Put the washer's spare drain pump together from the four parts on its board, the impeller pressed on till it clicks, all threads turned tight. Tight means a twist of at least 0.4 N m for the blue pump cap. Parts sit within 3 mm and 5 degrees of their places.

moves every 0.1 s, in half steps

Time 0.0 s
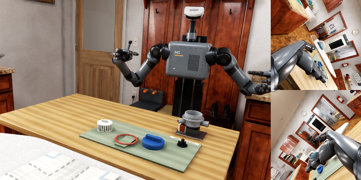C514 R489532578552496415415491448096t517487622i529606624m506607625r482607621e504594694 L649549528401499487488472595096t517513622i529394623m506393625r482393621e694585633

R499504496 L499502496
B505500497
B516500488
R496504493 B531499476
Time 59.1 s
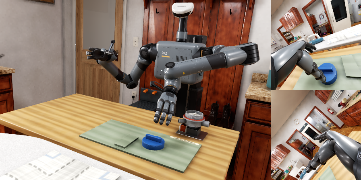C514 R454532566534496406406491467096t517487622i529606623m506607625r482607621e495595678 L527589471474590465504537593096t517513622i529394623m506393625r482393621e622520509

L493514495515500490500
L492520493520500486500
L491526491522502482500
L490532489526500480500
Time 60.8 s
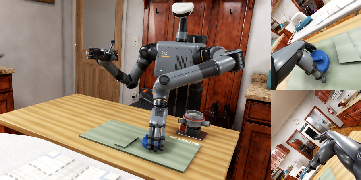C514 R454532566534496406406491467096t517487622i529606623m506607625r482607621e495595678 L523610469500600500509500600096t517512622i529396624m506394625r482394621e608528507

Lt500496501i499508501
Lt500495501i500505500m500504500r500504500
Lt500499501i500499500m500504500r500505500
Lm500504500
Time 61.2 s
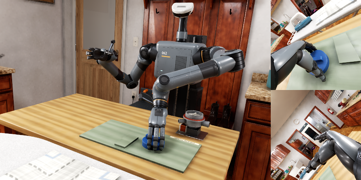C514 R454532566534496406406491467096t517487622i529606623m506607625r482607621e495595678 L523610469500600500510500599092t517509623i528403625m506399625r483401621e607529507

Lm500504499r500505500
Lm500504500r500505500
Lt500496501i500502500m500499500
Lt500487503i500506501m500501500
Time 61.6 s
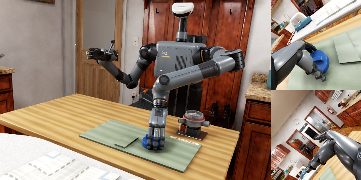C514 R454532566534496406406491467096t517487622i529606623m506607625r482607621e495595678 L523610468500600500510500599090t517509623i528403625m506402625r483407621e608529507

L501498502t500480503i499510501m500504500
L501492502t500481503i499511501m500506500
L500488500t501482502i499513501m500509500r500502500
L500486500
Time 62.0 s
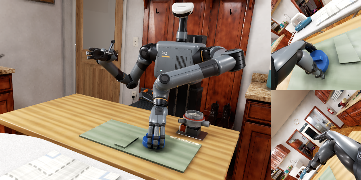C514 R454532566534496406406491467096t517487622i529606623m506607625r482607621e495595678 L523609469500600500510500599085t516504624i528404625m506401624r483407621e608528507

L500480500
L500474500
L500470500
L500470500
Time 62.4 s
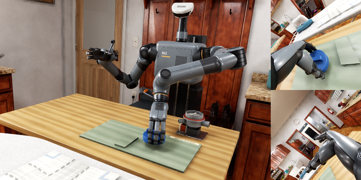C514 R454532566534496406406491467096t517487622i529606623m506607625r482607621e495595678 L523603469500600500510500599085t516505624i528404625m506402624r483409621e609525508

L500480500
hold
hold
L500502500
Rt500502501i500498501m500497500r500497500 L501500502500496500500
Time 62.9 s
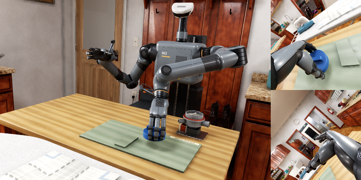C514 R454532566534496406406491467096t517487622i529606623m506607625r482607621e495595678 L523600469500600500510500599085t516505624i528404625m506402624r483409621e610524508

Rt500508502i499492501m500492500r501492500 L508490507500484500500
Rt500511501i499489501m500488500r501488500 L516478514500468500500
Rt500511501i499488500m500488500r501489500 L526470520500448500500t503482503
Rt500512500i499489500m500488500r501488500 L531466525500432500500
